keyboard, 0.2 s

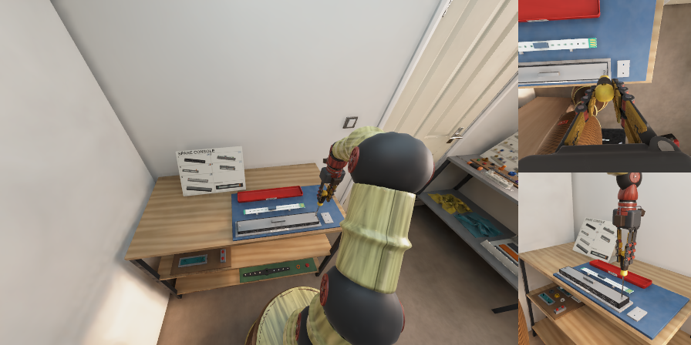R 322 671 558, 0 100 -1, 99 0 13, 30. Camera 901, 0 67 74, 100 0 0

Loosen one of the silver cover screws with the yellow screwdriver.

> d1 f6 q7 x30
